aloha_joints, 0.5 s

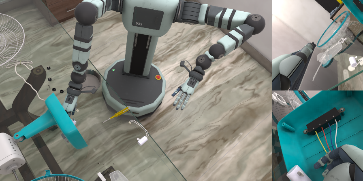R joints 122 6 -5 101 3 35 5, 615 -286 48, 32 -6 -95, 93 -18 32, 24, tips 12 14 105, 13 65 105, 6 37 63, -8 34 56. L joints 140 69 35 133 22 25 -64, 495 208 171, 36 -15 -92, -85 35 -39, 24, tips 47 -87 62, 23 -122 80, 4 -126 89, -15 -121 82. Torso joints 637. Camera 1059 -27 1133, -51 3 -86, -13 99 11
[2.446, 1.198, 0.612, 2.314, 0.383, 0.435, -1.125, 0.30, 0.047, -0.087, 0.062, 0.023, -0.122, 0.080, 0.004, -0.126, 0.089, -0.015, -0.121, 0.082, 2.125, 0.105, -0.084, 1.756, 0.045, 0.610, 0.081, 0.30, 0.012, 0.014, 0.105, 0.013, 0.065, 0.105, 0.006, 0.037, 0.063, -0.008, 0.034, 0.056, 0.637]

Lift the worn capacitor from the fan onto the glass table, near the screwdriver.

[2.446, 1.198, 0.612, 2.314, 0.383, 0.436, -1.125, 0.29, 0.047, -0.087, 0.063, 0.023, -0.122, 0.080, 0.004, -0.125, 0.089, -0.015, -0.121, 0.082, 2.037, 0.109, -0.074, 1.678, 0.047, 0.621, 0.086, 0.30, 0.013, 0.014, 0.105, 0.013, 0.065, 0.105, 0.006, 0.037, 0.063, -0.008, 0.034, 0.056, 0.637]
